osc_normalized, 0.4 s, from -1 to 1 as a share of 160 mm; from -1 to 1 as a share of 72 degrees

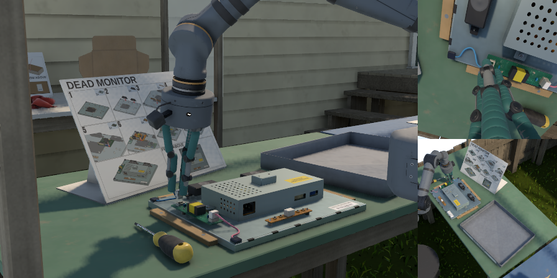R 586 224 64, 18 0 -98, -48 -87 -9, 14. Base. Camera -252 756 362, 79 -57 -20, -59 -81 0

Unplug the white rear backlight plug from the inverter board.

[0.192, -0.024, 0.005, 0.000, 0.000, 0.000, 1.00, 0.000, 0.000, 0.000]
